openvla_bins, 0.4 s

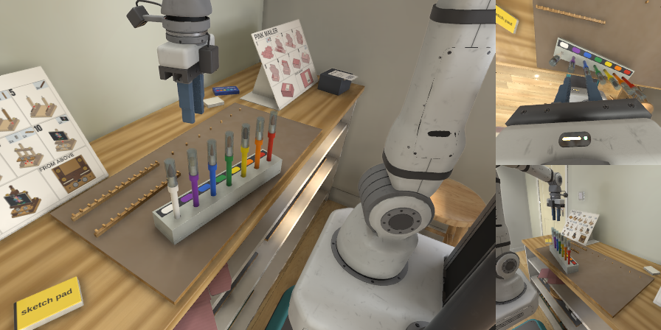R -97 -96 514, -4 80 59, 28 -56 78, 29. Base. Camera 502, 5 -80 -59

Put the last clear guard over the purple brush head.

done
